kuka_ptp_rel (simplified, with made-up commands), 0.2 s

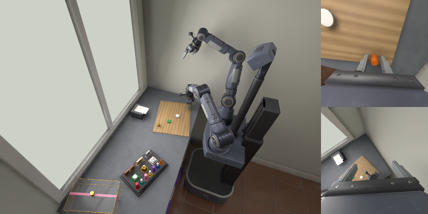R joints 2 6 22 62 -41 94 34, 463 -323 512, 41 -23 -88, -49 -87 0, 105. L joints -51 74 3 66 -18 57 78, 383 -239 33, 0 1 -100, 23 -97 -1, 37. Torso joints 501. Base. Camera 211 963 1169, 26 -67 -70, -93 -36 0

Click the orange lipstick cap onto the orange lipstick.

L: PTP_REL {A1 -0.03, A2 0.12, A3 -0.03, A4 0.10, A5 -0.01, A6 -0.22, A7 0.08}
